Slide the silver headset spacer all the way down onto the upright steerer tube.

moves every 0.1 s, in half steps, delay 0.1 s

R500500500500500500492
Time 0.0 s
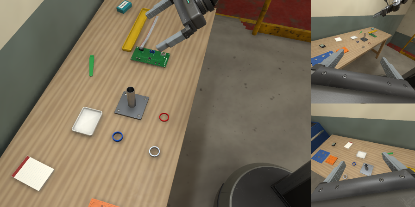C556 R498614384418554483475493597110e583540442 L546619231458532585590509542110e636615167

R498512494500498500500
R494534485499494498483
R490560468499490498500
R489582455499486498492
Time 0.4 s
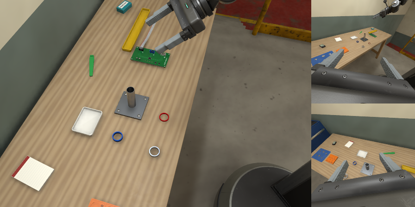C556 R497619381419555480473494596093e581544443 L546618231458532585590509542110e636615167

R491596444499484496500
R495596436499482496492
R502592431499482496500
R507588428498484497491
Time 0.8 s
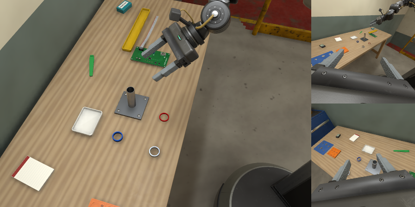C556 R496638370423557471462495592077e567566447 L546619231458532585590509542110e636615167

R508588427498484497500
R508588427498482497492
R511590427499482496500
R513590426499482496500
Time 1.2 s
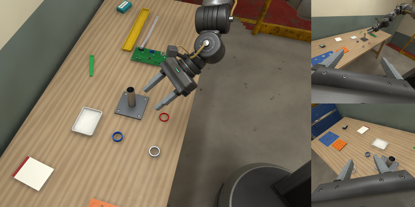C556 R497656355429558461451497587060e556589445 L546619231458532585590509542110e636615167

R514588428498484497500
R513590431498484497500
R511584442499484498500
R509576453499486498500
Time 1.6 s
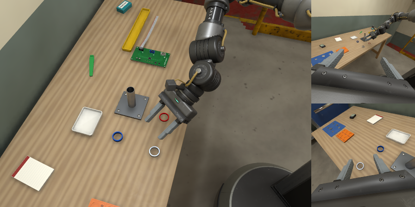C556 R499674340435560453441499581060e551612438 L546619231458532585590509542110e636615167

R507558468499492498500
R505542479
R502524492
R501510497
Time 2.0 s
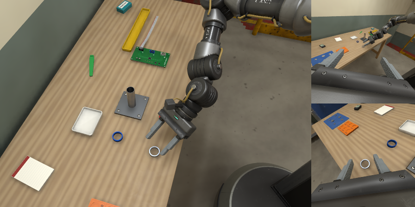C556 R501686334438560449437500577060e551625433 L546619231458532585590509542110e636615167

hold
hold
R500502500
R494514499
R489528495
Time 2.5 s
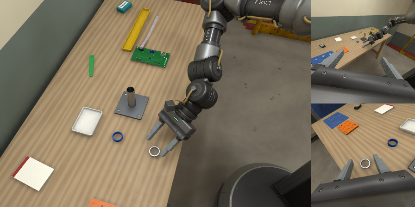C556 R501686334438560449437500578060e552626433 L546619231458532585590509542110e636615167

R491534494
R495530496
R497522499
R500514500
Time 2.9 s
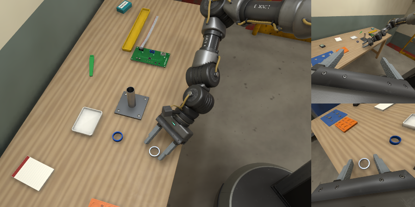C556 R499692333438560449437500577060e552631431 L546619231458532585590509542110e636615167

hold
hold
R500502500
R500502500500500500460
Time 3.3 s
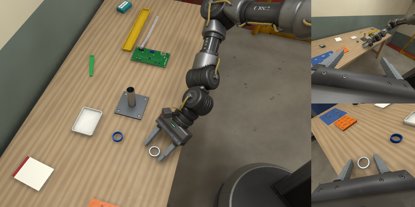C556 R499694333438560449437500577060e553632430 L546619231458532585590509542110e636615167

R500500500500500500460
R501498502500500500460
R500498500500500500460
R500500500500500500490
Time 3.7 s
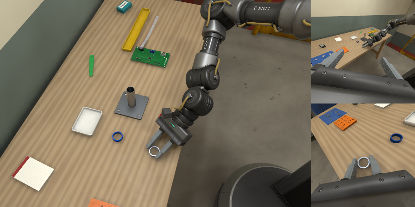C556 R499694333438560449437500577034e553632430 L546619231458532585590509542110e636615167

R500500500500500500490
R500500500500500500490
hold
R500500500
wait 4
R504480492
R509458484
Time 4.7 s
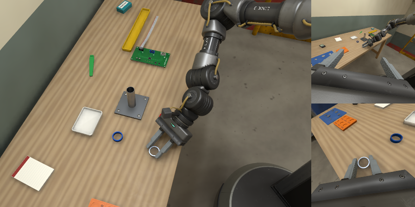C556 R499694333438560449437500577034e553632430 L546619231458532585590509542110e636615167

R510430476500502500500
R510412476500504500500
R505394487500510500500
R496390505502516499500
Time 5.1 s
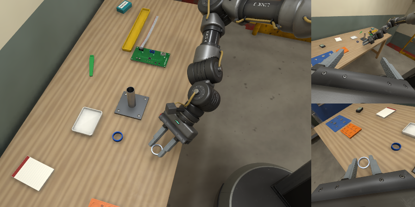C556 R501679329437560451438500579034e550628430 L546619231458532585590509542110e636615167

R481398537500520500500
R467418569500520500500
R458444591502520499500
R453466605502522499500
